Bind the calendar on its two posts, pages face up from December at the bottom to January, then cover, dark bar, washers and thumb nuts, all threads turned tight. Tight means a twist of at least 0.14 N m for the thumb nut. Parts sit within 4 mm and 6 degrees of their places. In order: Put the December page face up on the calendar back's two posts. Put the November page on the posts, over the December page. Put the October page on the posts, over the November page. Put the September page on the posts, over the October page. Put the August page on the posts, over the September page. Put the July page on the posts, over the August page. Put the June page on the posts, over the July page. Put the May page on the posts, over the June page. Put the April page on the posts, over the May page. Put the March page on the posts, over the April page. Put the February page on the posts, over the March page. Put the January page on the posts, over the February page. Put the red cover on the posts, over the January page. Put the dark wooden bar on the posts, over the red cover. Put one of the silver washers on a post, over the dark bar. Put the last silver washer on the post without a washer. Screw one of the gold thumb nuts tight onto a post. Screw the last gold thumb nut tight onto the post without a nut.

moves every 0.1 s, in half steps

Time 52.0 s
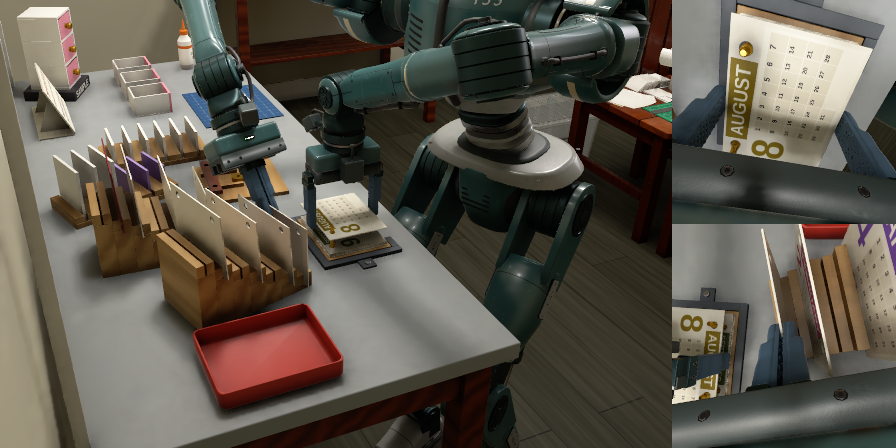C530 R477643501537582456423500436001e440569593 L502658524500600500592500540099e546573470

L500524500
L500522500
L500512500500500500511
hold
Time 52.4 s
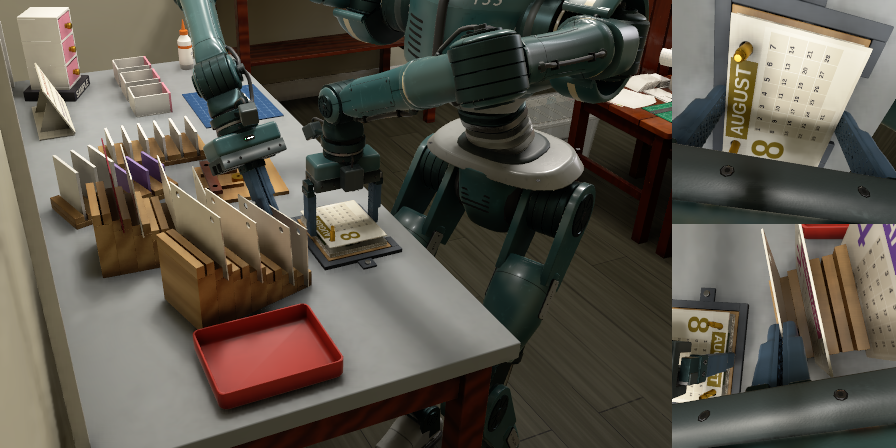C530 R477643501537582456423500436001e440569593 L502662524500600500592500540100e545576471

L500502500
hold
R500498500 L500498500
R500490500 L500480500
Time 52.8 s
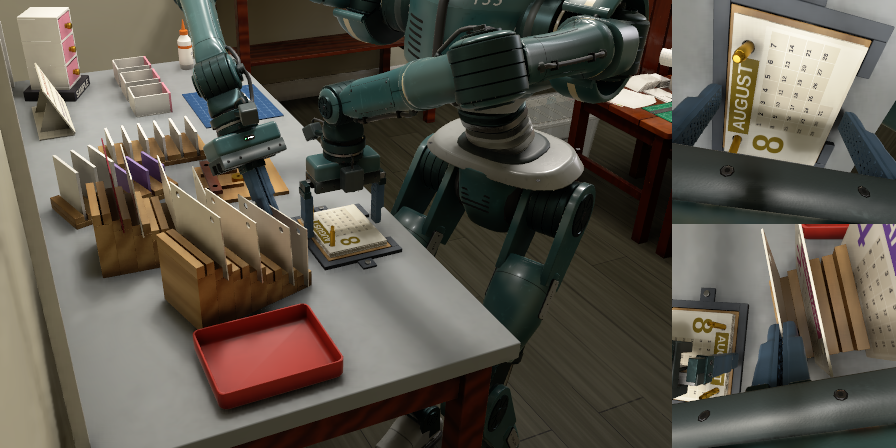C530 R477643501537582456423500436001e440569594 L502661524500600500592500540110e545576471

R500474500 L500460500
R501448498 L498434499499500504500e514454496
R499424497 L498418499498502508500e521442494
R498404499 L496412499495502515500e525438495
